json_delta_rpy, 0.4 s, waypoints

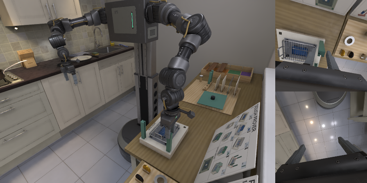R 491 -258 1003, 0 0 -100, 0 100 0, 110. L 479 544 898, 0 1 -100, 100 -1 0, 35. Base. Camera 974 760 1413, -69 -55 -47, -60 80 -6

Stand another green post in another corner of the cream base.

{"right": {"position": {"x": -0.3, "y": 0.0, "z": 0.0}}, "left": {"position": {"x": -46.7, "y": 13.9, "z": 25.1}, "rotation": {"roll": -0.4, "pitch": 0.2, "yaw": -3.4}, "grip": 0.36}}
